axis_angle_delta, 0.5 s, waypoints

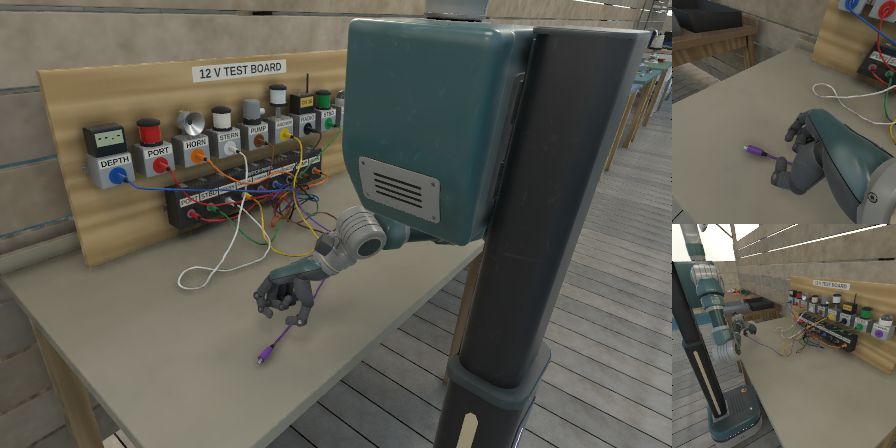R 257 80 39, -11 43 -89, 97 25 0, 14, tips 17 26 106, 17 68 107, 6 43 74, -10 40 66, -21 39 60. Base. Camera -193 493 557, 56 -69 -46, -76 -64 5

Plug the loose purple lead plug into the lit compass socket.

position: -1.4 3.9 -2.4; rotation: 0.09 -0.19 0.98 0.8; gripper: 1.4; thumb: 0.0 0.0 0.0; middle: 0.0 0.0 0.0; ring: 0.0 0.0 0.0; little: 0.0 0.0 0.0
base: 0.0 0.0 0.0
